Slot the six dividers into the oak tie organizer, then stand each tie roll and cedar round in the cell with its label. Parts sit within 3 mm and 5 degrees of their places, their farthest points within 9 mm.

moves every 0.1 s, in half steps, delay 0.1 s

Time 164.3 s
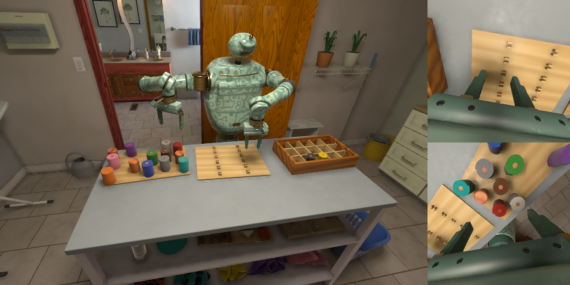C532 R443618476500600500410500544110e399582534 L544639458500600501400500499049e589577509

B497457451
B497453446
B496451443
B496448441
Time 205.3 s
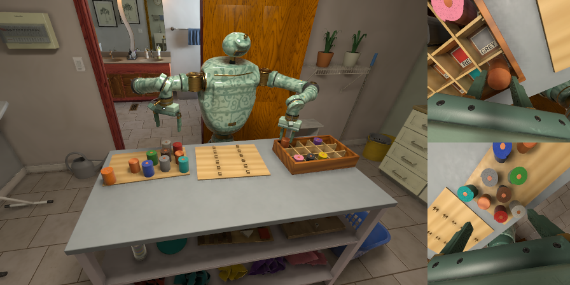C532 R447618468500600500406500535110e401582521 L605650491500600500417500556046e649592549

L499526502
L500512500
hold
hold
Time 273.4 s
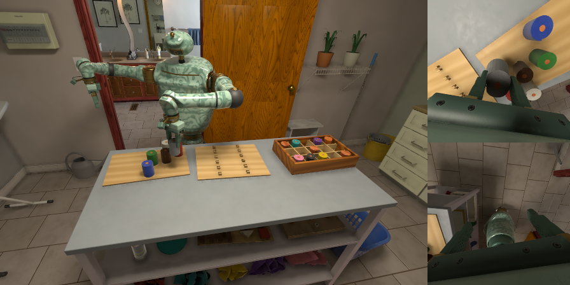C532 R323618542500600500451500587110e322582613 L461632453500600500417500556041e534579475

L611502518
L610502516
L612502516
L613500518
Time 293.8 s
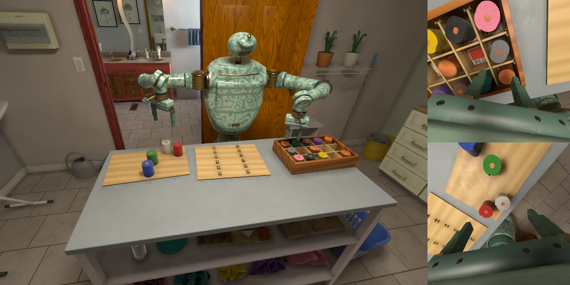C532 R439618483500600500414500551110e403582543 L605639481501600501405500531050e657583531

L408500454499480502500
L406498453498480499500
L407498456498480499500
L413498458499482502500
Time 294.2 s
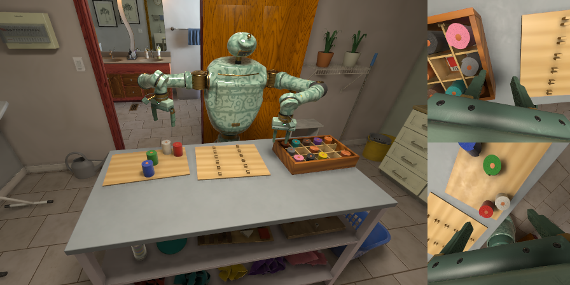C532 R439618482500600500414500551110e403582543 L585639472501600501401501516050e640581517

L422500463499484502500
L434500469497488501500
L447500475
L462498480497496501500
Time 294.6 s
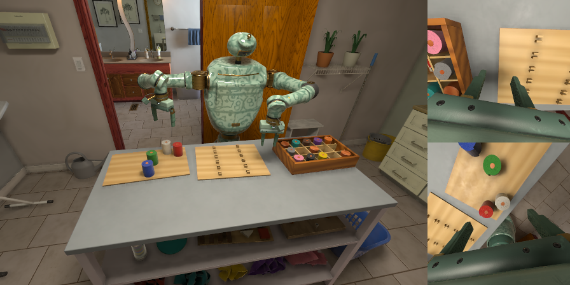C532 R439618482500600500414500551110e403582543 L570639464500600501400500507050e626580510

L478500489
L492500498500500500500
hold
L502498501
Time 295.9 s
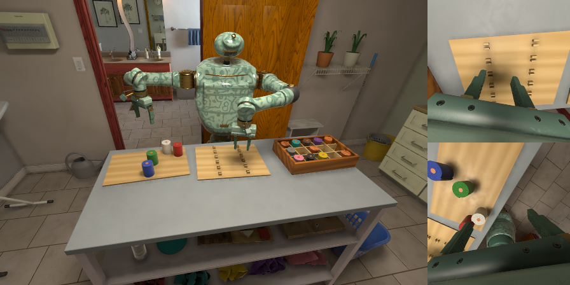C532 R403618493500600500423500563110e372582560 L527639454500600501402500522050e584580490

B505442441
B505441441
B505441441
B505444443
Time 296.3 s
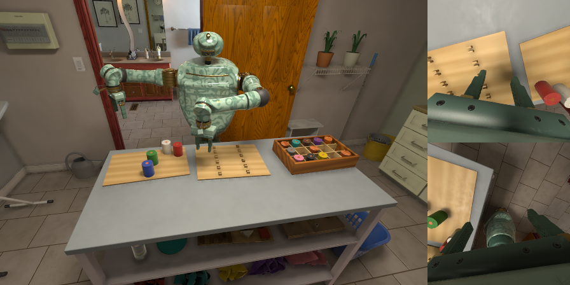C532 R363618512500600500435500576110e345582584 L479639453501600501408500538050e540580477

B504449449
B504456455
B504462462
B503470470
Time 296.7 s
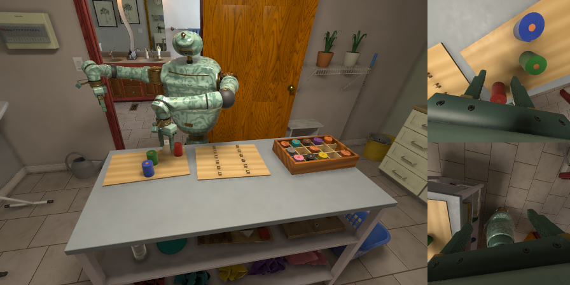C532 R332618534501600500447500585110e326582606 L438639458501600501414501551050e505580473

B502479479
B502489489
hold
hold
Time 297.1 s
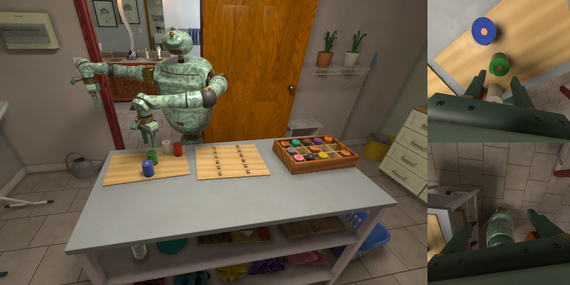C532 R322618543501600500451500587110e321582613 L423639461501600500417501556050e495580473

hold
hold
hold
hold
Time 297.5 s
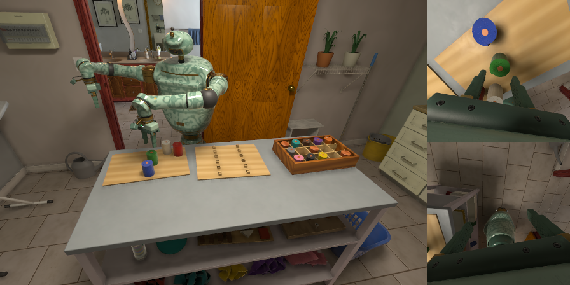C532 R322618542500600500451500587110e321582613 L424639461501600501417500556050e495580473

hold
L498518502500500500512
L497536503
L498542502
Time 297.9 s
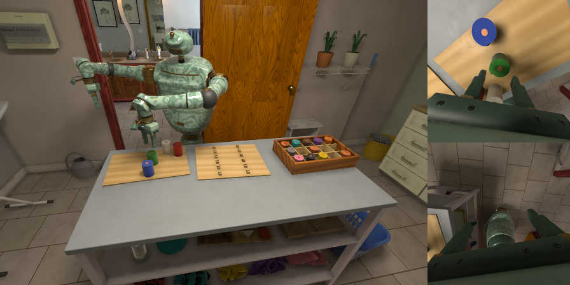C532 R322618542500600500451500587110e321582613 L424642461501600501417500556062e494583473

L498536502
L500520502498500502500
L500508502
hold
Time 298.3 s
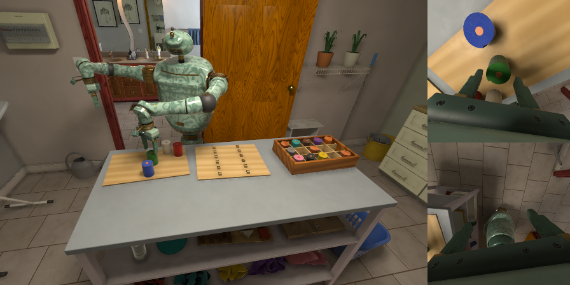C532 R322618542500600500451500587110e321582612 L423648461500600500417500556062e495586473

hold
L500510500
L500522502
L500528502
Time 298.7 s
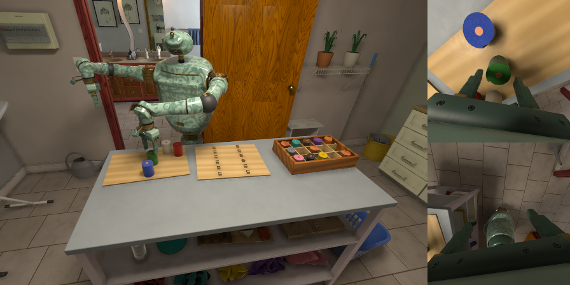C532 R322618542500600500451500587110e321582612 L423650461500600500417500556062e494587473

L500532500
L500530500
L500526502
L500514502
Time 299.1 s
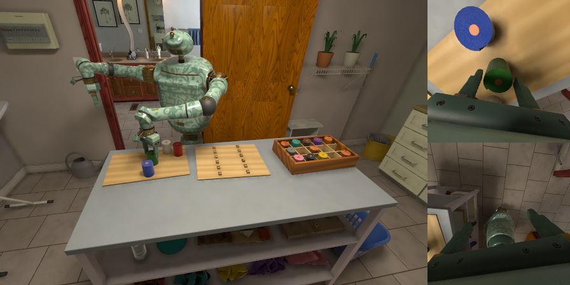C532 R322618542500600500451500587110e321582612 L423656462500600500417500556062e494591473

hold
hold
L502498500500500498479
hold
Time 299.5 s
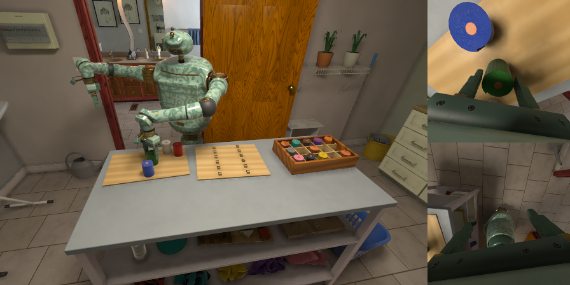C532 R322618542500600500451500587110e321582612 L423657462500600500417500556057e494592474

L500500500500500500500
hold
hold
hold
L500476502
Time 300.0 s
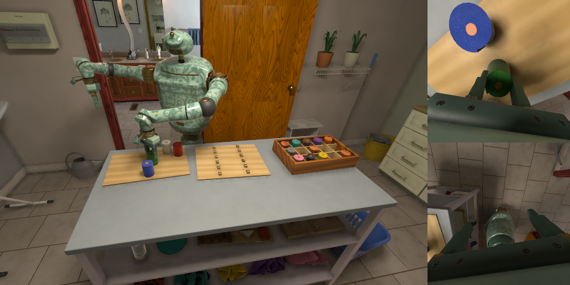C532 R322618542500600500451500587110e321582612 L423658461501600500417500556041e494592474

L502450502
L502424500
L508410498
L529410492500504500500
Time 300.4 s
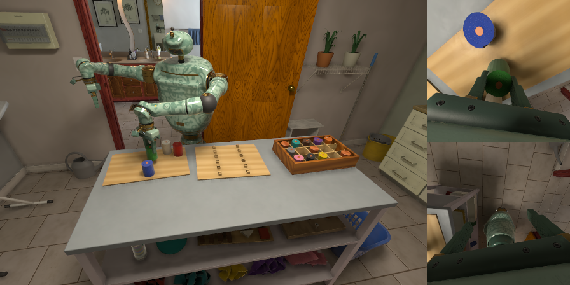C532 R322618542500600500451500587110e321582612 L424643461500600500417500556041e495583473

L556424484500508500500
L581454476502512500500
L596480471502514500500
L603494467500514498500
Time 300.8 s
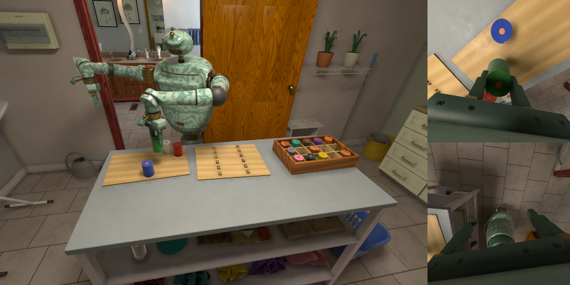C532 R322618542500600500451500587110e321582613 L439632456500600500422500562041e510577472

L605498467500514498500
L604500469502516500500
L604502469502516500500
L606502468500516498500
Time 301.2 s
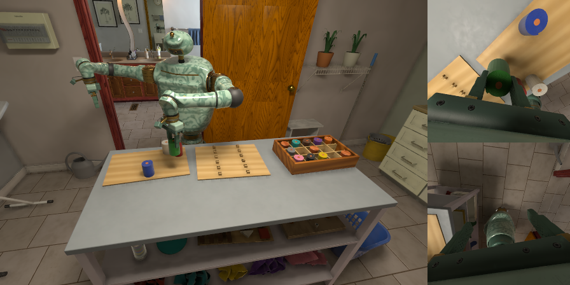C532 R322618542500600500451500587110e321582613 L461632449500600500429500571041e529579474

L604500469500516498500
L602498469500516498500
L603498467500516500500
L603500467500516500500
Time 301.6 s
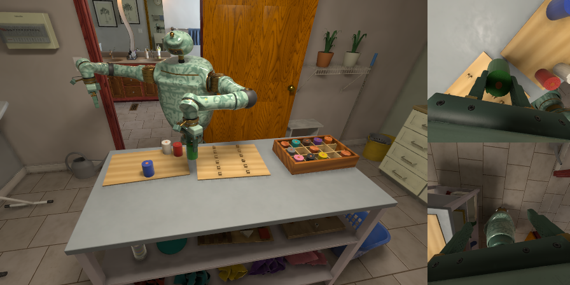C532 R322618542500600500451500587110e321582613 L483632442500600500438500579041e545581480

L602500469500514498500
L604500469500514498500
L602498469500514500500
L602498469500514500500
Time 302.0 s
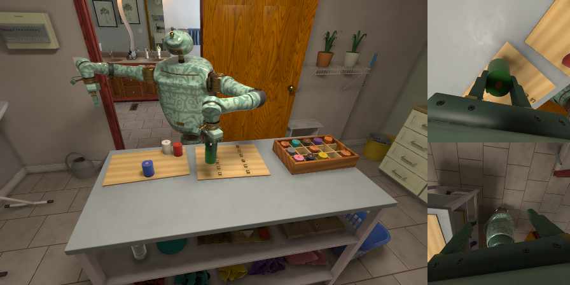C532 R322618542500600500451500587110e321582613 L505632435500600500447500585041e556583486

L598500470500514498500
L590500472500512498500
L577500477500510498500
L559498481
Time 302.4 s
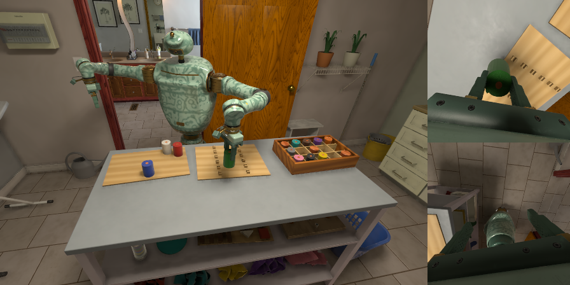C532 R322618542500600500451500587110e321582613 L525633429500600501455500589041e562584491

L544498486500502500500
L525498492
hold
hold
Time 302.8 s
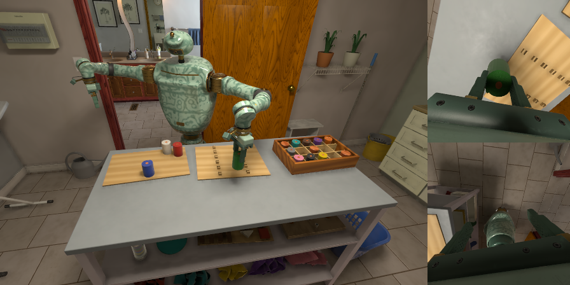C532 R323618542500600500451500587110e321582613 L531633427500600501456499590041e563584492

hold
hold
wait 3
B500502502
B499507507
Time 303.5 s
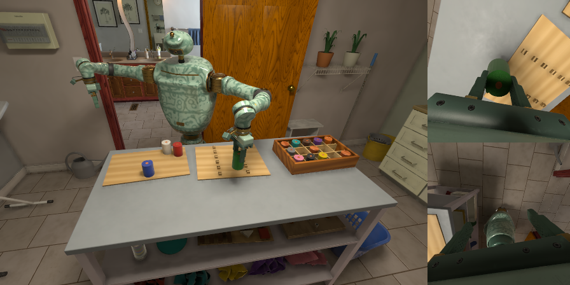C532 R322618542500600500451500587110e322582612 L531632427500600501456500590041e563584492

B497515515
B496524524
B495532532
B493539539
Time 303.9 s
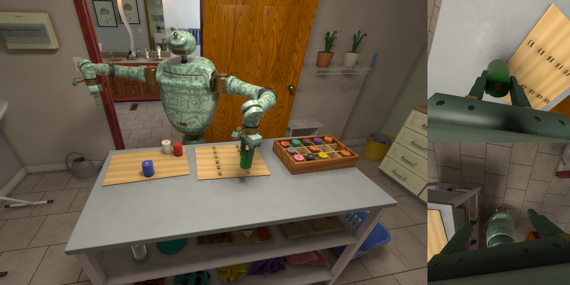C532 R332618534501600500447500585110e330582601 L546632430501600501451500587041e578584497

B492544544
B491548548
B490552553
B489553555
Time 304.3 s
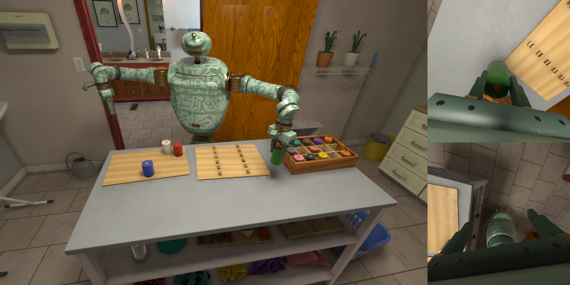C532 R361618514500600500436500577110e350582580 L587632440500600501440500580041e611584511

L500500502 B489554555
B489555555
B490552552
B490550551
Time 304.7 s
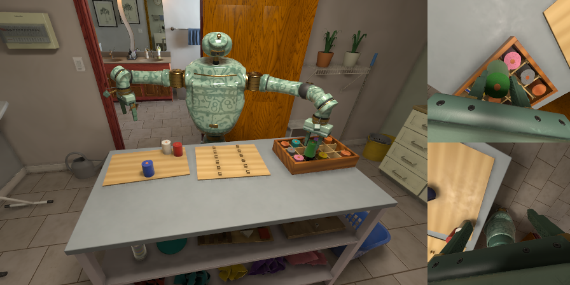C532 R398618495500600500424500565110e376582559 L633633459500600501428499569041e645585534

B491545546
L498496502 B493540540
B494533533
B496525526
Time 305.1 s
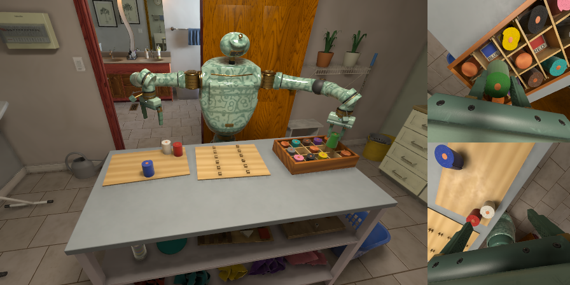C532 R430618485500600500416500555110e398582546 L667633480500600501419499559041e667584554

B497518519
B499510510
hold
hold
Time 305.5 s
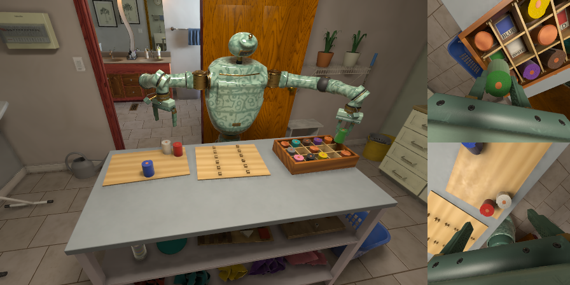C532 R442618483500600500414500551110e405582542 L679633489500600501417499555041e674585560

hold
hold
hold
hold
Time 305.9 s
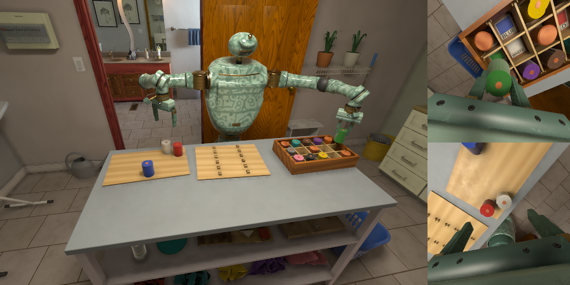C532 R441618483500600500414500551110e404582543 L678633488500600501417499555041e674584560

hold
L499514502
L502530501
L502546501
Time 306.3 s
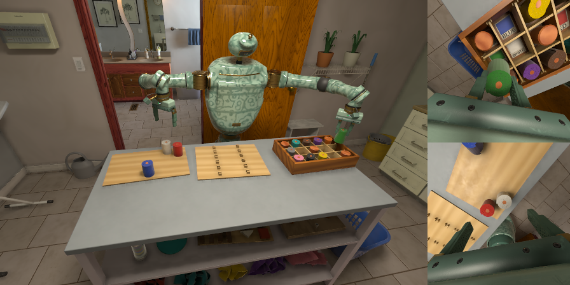C532 R441618483500600500414500551110e404582543 L678635488500600501417499555041e674586560

L500554500
L499560502
L499560502
L500554500
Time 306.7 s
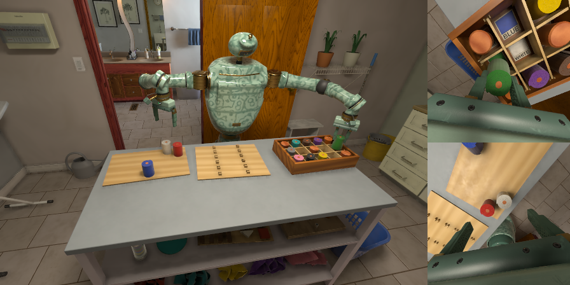C532 R441618483500600500414500551110e404582543 L678647488500600501417499555041e673590560

L500544500
L499534502
L499524502
L500512500498502499500
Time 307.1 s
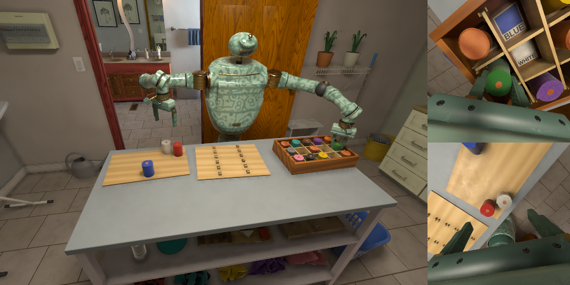C532 R441618483500600500414500551110e404582543 L678656489500600501417499555041e673593560

hold
hold
hold
L499500502500500500509
hold
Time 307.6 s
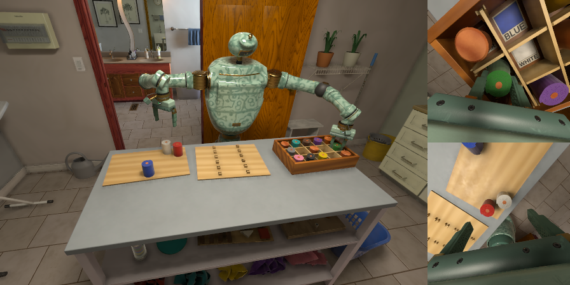C532 R441618483500600500414500551110e404582543 L678657488500600500417500556041e673593560

hold
L500498500
L500486500
L500464500
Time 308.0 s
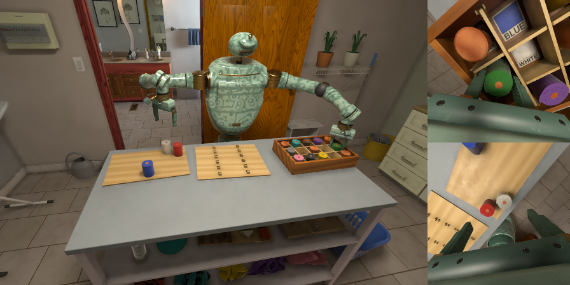C532 R441618483500600500414500551110e404582543 L678657489500600500417500556050e673593560

L492440498500498500500
L479422493500496500500
L457426482500492500500
L430450469500490500500
